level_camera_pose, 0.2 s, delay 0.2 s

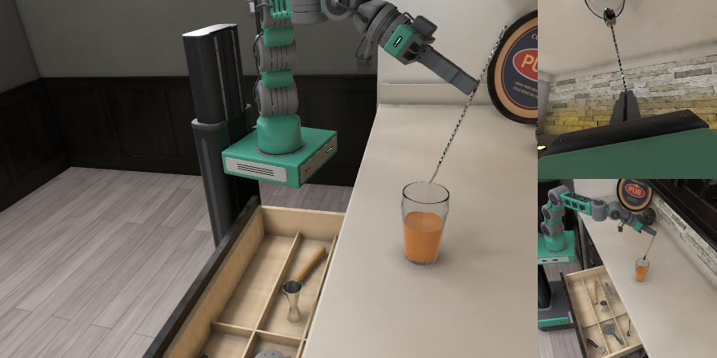R 313 230 719, 69 54 -48, 48 17 86, 3. Camera 1491, -4 46 89, 100 9 0
R578558430569554452548517586003

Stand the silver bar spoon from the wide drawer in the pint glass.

R576567429571553454547514587000
